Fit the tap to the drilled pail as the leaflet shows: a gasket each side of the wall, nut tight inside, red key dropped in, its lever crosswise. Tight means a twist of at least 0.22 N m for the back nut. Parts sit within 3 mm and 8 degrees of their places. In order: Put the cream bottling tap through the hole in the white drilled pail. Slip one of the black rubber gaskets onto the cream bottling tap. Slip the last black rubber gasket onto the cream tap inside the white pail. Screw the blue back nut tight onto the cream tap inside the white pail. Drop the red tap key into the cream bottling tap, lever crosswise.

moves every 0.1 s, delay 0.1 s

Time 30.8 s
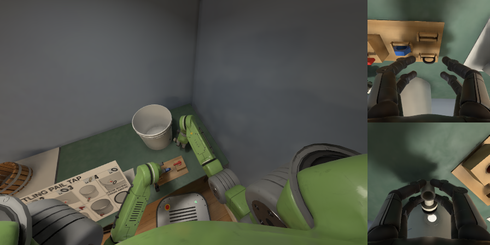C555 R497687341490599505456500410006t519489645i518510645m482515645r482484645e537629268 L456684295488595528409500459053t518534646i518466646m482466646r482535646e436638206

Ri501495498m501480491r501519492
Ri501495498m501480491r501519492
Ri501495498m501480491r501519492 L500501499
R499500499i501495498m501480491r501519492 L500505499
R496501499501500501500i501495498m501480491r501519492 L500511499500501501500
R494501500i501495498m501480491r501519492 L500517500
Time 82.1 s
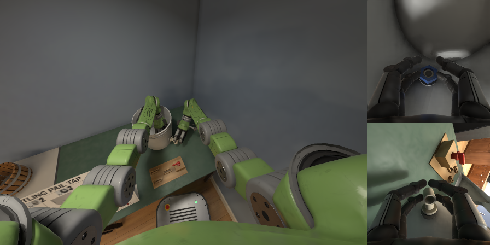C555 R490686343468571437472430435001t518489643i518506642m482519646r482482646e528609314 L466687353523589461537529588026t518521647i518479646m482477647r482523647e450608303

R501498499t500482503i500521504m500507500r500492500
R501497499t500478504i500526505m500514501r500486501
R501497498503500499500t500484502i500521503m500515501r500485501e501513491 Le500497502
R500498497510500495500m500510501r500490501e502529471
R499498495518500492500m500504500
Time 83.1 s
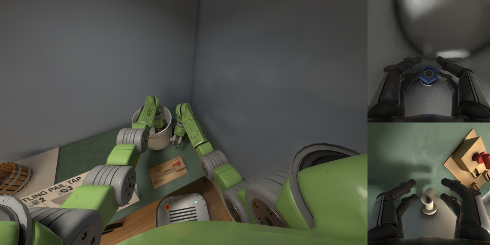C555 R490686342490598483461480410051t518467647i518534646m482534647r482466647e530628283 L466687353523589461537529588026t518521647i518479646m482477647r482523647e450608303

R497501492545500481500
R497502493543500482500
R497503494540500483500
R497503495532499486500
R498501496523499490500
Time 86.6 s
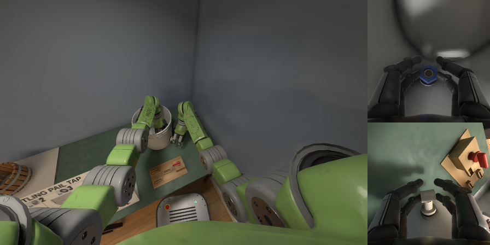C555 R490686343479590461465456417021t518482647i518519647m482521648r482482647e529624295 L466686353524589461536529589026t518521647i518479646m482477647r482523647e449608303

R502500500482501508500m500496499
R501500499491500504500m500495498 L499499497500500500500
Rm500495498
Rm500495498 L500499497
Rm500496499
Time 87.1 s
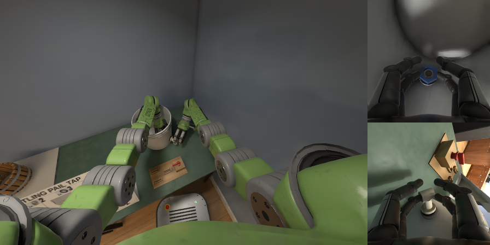C555 R490686343468571437472429435021t518482647i518519647m482520646r482481647e528613313 L466686352524589461537529588026t518521647i518479646m482477647r482523647e449607303

hold
Rt500498500i500502500m500499500r500497501
Rt500492500i500507500m500506500r500490500
R501499499t500487500i500512500m500514500r500483500
R501498499t500485500i500515500m500520500r500477499 L500500498
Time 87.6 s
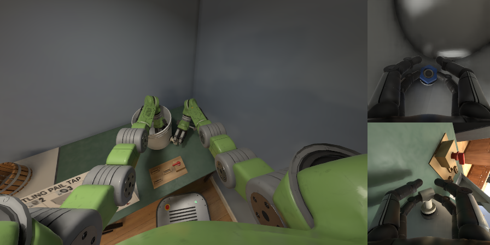C555 R490686343469571437472430435025t518479647i518521647m482519646r482480647e528613313 L466686353524589461537529588026t518521647i518479646m482477647r482523647e449607303

Rm500514501r500477500
R500498499501500499500m500507501r500492500
R500498498503500498500m500501500r500502500 L500499498
R500498497511500495500r500506501
R499497495519500492500r500505500e502527459
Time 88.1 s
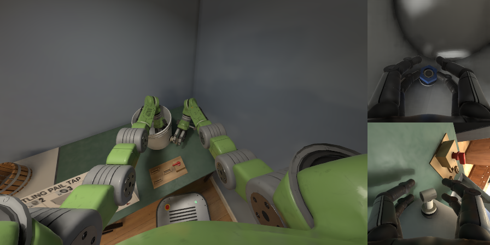C555 R490686343470573439471431433055t518464647i518535647m482536647r482459646e529614311 L466687352524589460537529588026t518521647i518479646m482477647r482523647e449607303

R498496493525500489500r500503500e501531449
R498497492534500485500
R497498492541500482500
R496499492544500480500
R496500492545500479500
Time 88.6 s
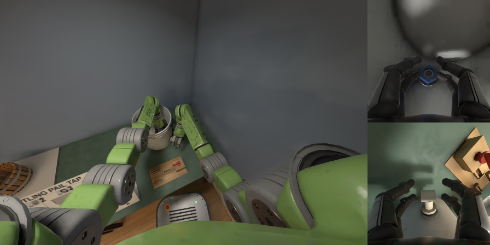C555 R490686342491599488460485409055t518464647i518535647m482536646r482464647e530631281 L466687353524589460537530588026t518521647i518479646m482477647r482523647e449607304

R497502493546500479500
R497503494546500480500
R497504494544499481500
R497504495540498483500
R497504496530499488500
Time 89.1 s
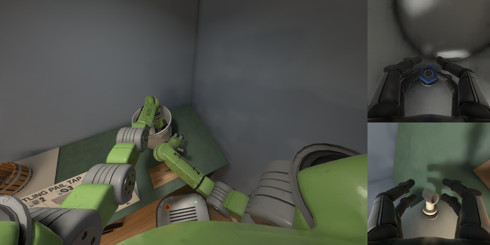C555 R490686341526571565471570435055t518464647i518535647m482536646r482464647e536641256 L466687353524589460537529588026t518521647i518479646m482477647r482523647e449607304

R497502497519499493500
R499501498509499496500
hold
hold
R501501500t500504500i500496500m500496500r500504500
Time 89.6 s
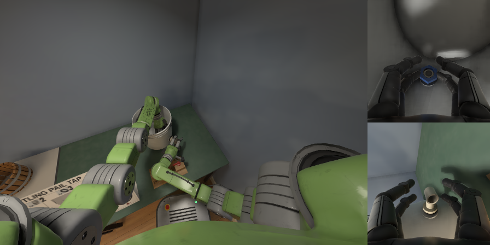C555 R489686341533543584483590461055t518464647i518535647m482536646r482464647e536643255 L466687353524589461537529588026t518521647i518479646m482477647r482523647e449607304

R501503501t500510500i500490500m500491500r500509500
Rt500512500i500488500m500488500r500512500
R501501500t500513500i500487500m500488500r500512500
R500500500499500501500t500508500i500489500m500488500r500512500
R500499500497500501500t500506500i500494500m500495500r500505500
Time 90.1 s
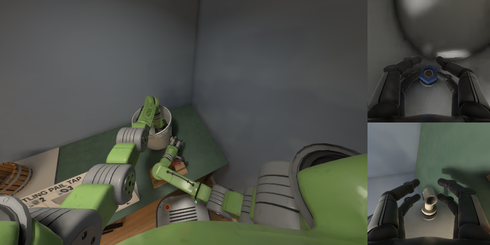C555 R489687341533543584483590460032t518476647i518524647m482525646r482475647e536643255 L466687353524589461537529588026t518521647i518479646m482477647r482523647e449607304

R501498500491500504500i500496500m500495500r500505500
R502497501483500508500t500504499i500494498m500494498r500506498
R502496502473501512500t500509496i500487494m500486494r500514494
R502495502465501515500t500501500i500499500m500496500r500503500
R502495503461500517500t500498501i500504502m500496500r500503500
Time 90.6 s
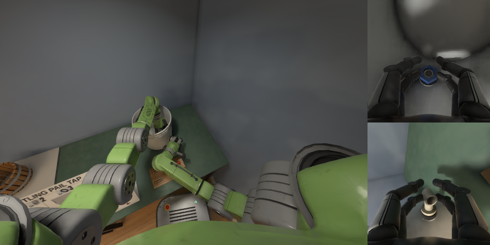C555 R489687342527567569473574439012t518485646i518513645m482520647r482481646e537641256 L466687353524589460537529588026t518521647i518479646m482477647r482523647e449607304

R502495504460500518500i500507503m500495500
R503496505460500518500m500493499r500504500
R503497505460500517500m500493498
R503498505459500517500m500492498r500505499
R503499505460500517500r500506498
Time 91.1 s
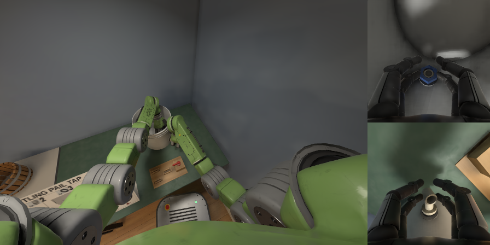C555 R489687342498600504460502408018t518483647i518517647m482520648r482480648e531634275 L466687353524589461537529588026t518521647i518479646m482477647r482523647e449607304

R503500504464500516500m500492497r500507498
R503501503468501514500m500492497
R503500501474501511500m500491497r500508498
R502499500482500508500m500491497r500509498
R501499499490500504500
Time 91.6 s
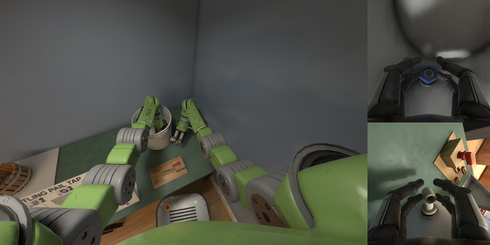C555 R490686343472578444469437429018t518483647i518517647m482519647r482480648e529618306 L466687352524589460537529588026t518521647i518479646m482477647r482523647e449607303

R501499497496501501500r500510497
R501499497m500491497r500511497
Rm500491496
Rm500490496r500512496
hold
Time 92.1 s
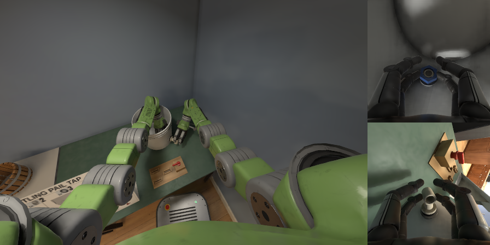C555 R490686343468571437472429435018t518483647i518517647m482518647r482480648e528614313 L466687352524589460537529588026t518521647i518479646m482477647r482523647e449607303

Rt500499500i500501500
Rt500493500i500506500m500497497r500506496
R501498498t500488500i500512500m500504498r500499497
Rt500485500i500515500m500510498r500493497
R501497499501500500500m500512499r500490498
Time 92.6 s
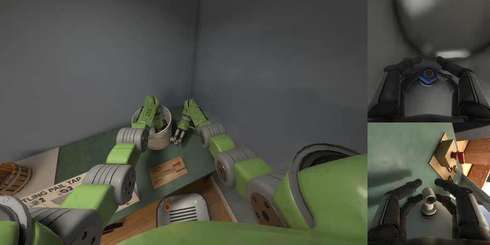C555 R490686343468571437471429435029t518477647i518522647m482520646r482480646e528614312 L466687352524589460537529588026t518521647i518479646m482477647r482523647e449607303

R500497499507499497500m500511501r500489500 L500499498
R500497497516499493500r500492502
R499497494524500489500m500504502r500495502
R498497492531500486500e501533443 Le500498502
R497497492536500484500
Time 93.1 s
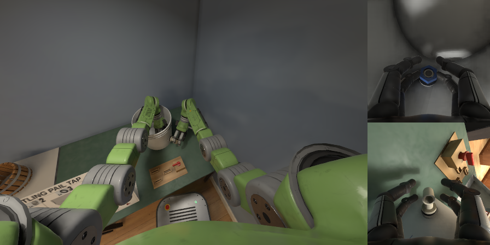C555 R490686343477586455466449421051t518467647i518533647m482533646r482467646e529622298 L466687352524589460537530588026t518521647i518479646m482477647r482523647e449607303

R497498492540500482500
R497500492544500480500
R497502492546500480500
R497502493546500480500
R497503493544500481500
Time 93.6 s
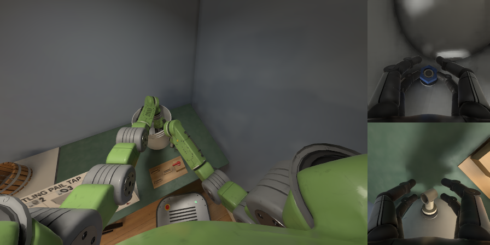C555 R490685342510595530462531413051t518467647i518533647m482534647r482467646e533637265 L466687353524589460537529588026t518521647i518479646m482477647r482523647e449607304

R497504494541499482500
R497503496532499486500
R497502498521499491500
R498502499511499496500
R500501498
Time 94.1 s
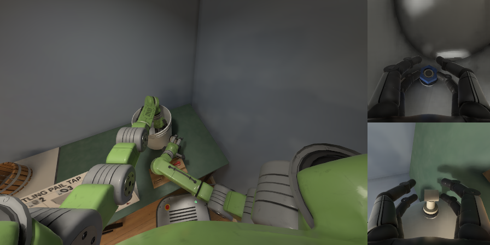C555 R489686341532552579479585452051t518467647i518533647m482534647r482467646e537642255 L466687353524589460537529588026t518521647i518479646m482477647r482523647e449607304

hold
hold
R500502500t500503500i500497500m500497500r500502500
R500504501t500508500i500492500m500491500r500508500
Rt500512500i500488500m500488500r500512500
